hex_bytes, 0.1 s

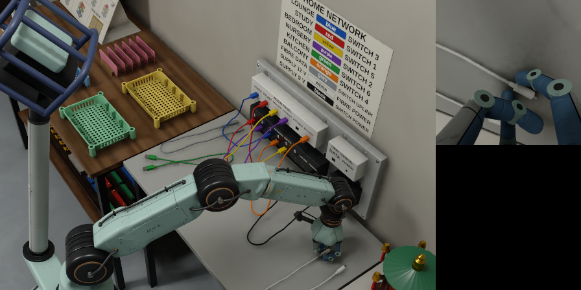R 308 1448 1027, -7 100 -4, 84 8 54, 27, tips 0 28 102, 15 10 148, -16 8 147. Base. Camera 1465, 0 70 72, 100 -1 0

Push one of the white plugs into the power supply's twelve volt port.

800800800800800800C7080080080083381B804800800800800800800
